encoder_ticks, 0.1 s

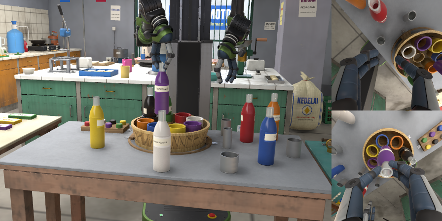R joints -7 -4 121 23 -84 146, 464 -132 1079, 1 -1 -100, -71 -71 0, 15, tips 0 -19 145, 12 12 146, -12 14 146. L joints -8 -23 125 28 -73 137, 357 132 1013, 0 -1 -100, 64 -77 1, 36, tips 0 27 145, 12 -26 146, -12 -26 146. Torso joints 816. Base. Camera 1805 -100 1210, -97 -1 -23, -1 100 1
1968,2002,3425,2309,1096,3711,15,0,-19,145,12,12,146,-12,14,146,1960,1790,3475,2364,1221,3601,36,0,27,145,12,-26,146,-12,-26,146,816,0,0,2048

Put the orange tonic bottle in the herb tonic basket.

1862,2054,3376,2304,1098,3734,0,0,-5,140,12,2,142,-12,2,142,2117,1790,3477,2382,1195,3551,36,0,27,145,12,-26,146,-12,-27,146,816,0,0,2048
